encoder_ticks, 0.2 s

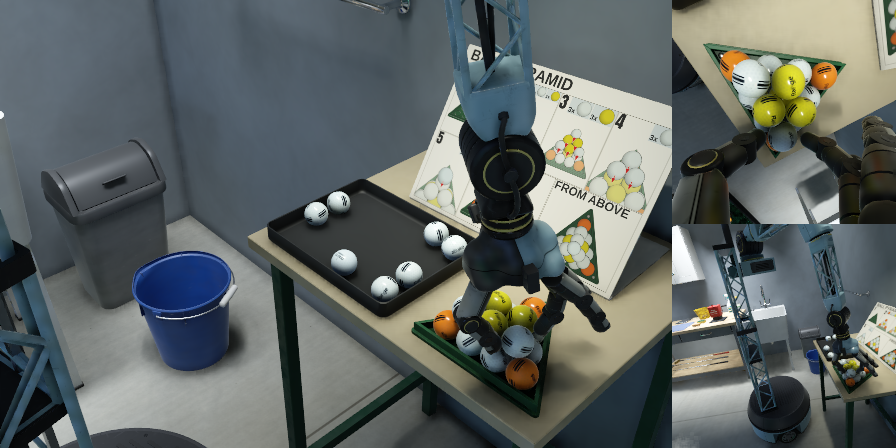R joints 71 80 6 90 -19 1 -12, 347 -606 82, 14 -12 -98, 75 -63 19, 46, tips 0 -36 176, 30 107 171, 0 33 178, -30 100 174. Torso joints 917. Camera -353 -852 736, 66 51 -56, 59 -80 -3
2858,2962,2112,3069,1836,2054,1913,46,0,-36,176,30,107,171,0,33,178,-30,100,174,917

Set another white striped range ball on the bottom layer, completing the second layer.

2858,2953,2112,3078,1837,2054,1913,47,0,-37,176,30,121,160,0,33,178,-30,120,161,917
